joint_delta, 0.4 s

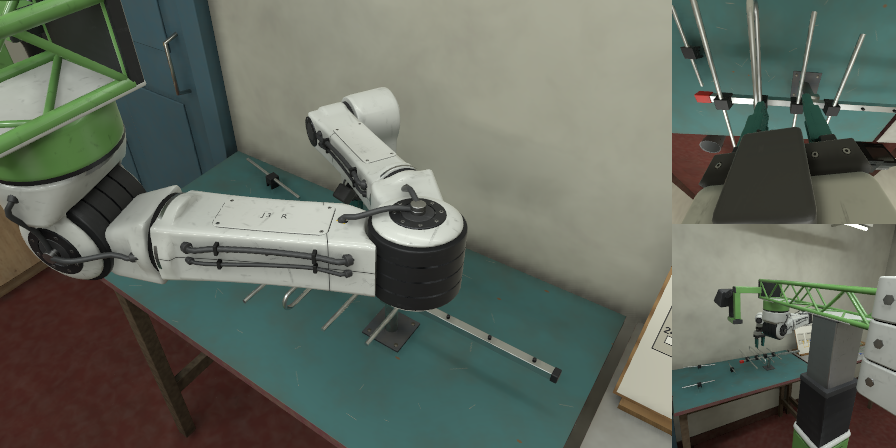R joints 70 91 -97 130 86 -84 44, 743 -109 996, 0 0 -100, 26 -97 0, 50. Torso joints 457. Base. Camera 124 -540 1656, 58 49 -65, 60 -80 -5

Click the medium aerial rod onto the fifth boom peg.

R355493508455503495465500
